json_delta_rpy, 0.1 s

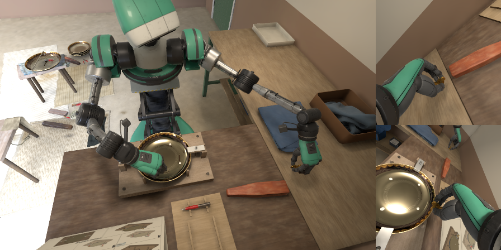R 620 -41 120, 0 0 -100, 20 98 0, 9, tips 15 35 125, 24 58 125, 6 60 126, -10 43 56, -22 42 51. L 688 519 80, 1 1 -100, -100 -1 -1, 9, tips 15 -33 124, 24 -56 125, 5 -58 125, -10 -43 56, -22 -41 51. Base. Camera 934 12 796, -59 13 -80, 18 98 2

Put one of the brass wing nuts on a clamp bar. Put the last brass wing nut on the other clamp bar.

{"right": {"position": {"x": -1.9, "y": -2.1, "z": 17.1}, "rotation": {"roll": -1.0, "pitch": 0.5, "yaw": -2.5}, "grip": 0.00}, "left": {"position": {"x": -10.1, "y": -22.8, "z": 2.1}, "rotation": {"roll": 0.0, "pitch": 0.1, "yaw": -2.0}, "grip": 0.00}}
